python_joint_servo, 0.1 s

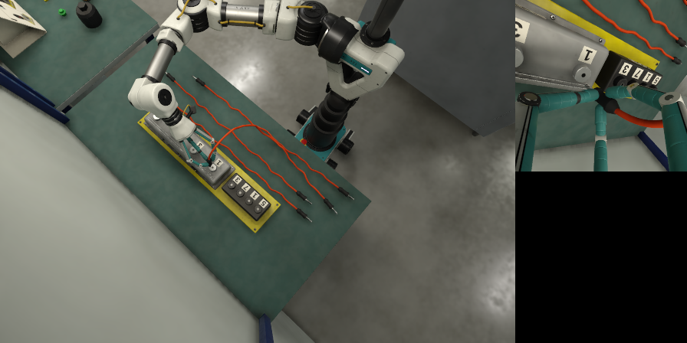R joints 96 63 -89 84 -60 77 117, 593 -230 148, 8 55 -83, 14 82 56, 12, tips 0 -10 198, 12 6 198, -12 6 198. Torso joints 304. Camera 716 91 1141, -19 -15 -97, -61 79 0
arm.servo_j([1.683, 1.105, -1.549, 1.464, -1.045, 1.344, 2.048])
arm.gripper.move(0.012)
arm.move_thumb(0.000, -0.010, 0.198)
arm.move_index(0.012, 0.006, 0.198)
arm.move_middle(-0.012, 0.006, 0.198)
torso.move(0.304)

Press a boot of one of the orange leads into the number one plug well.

arm.servo_j([1.672, 1.107, -1.551, 1.467, -1.050, 1.330, 2.043])
arm.gripper.move(0.016)
arm.move_thumb(0.000, -0.003, 0.195)
arm.move_index(-0.021, 0.000, 0.184)
arm.move_middle(0.018, -0.004, 0.184)
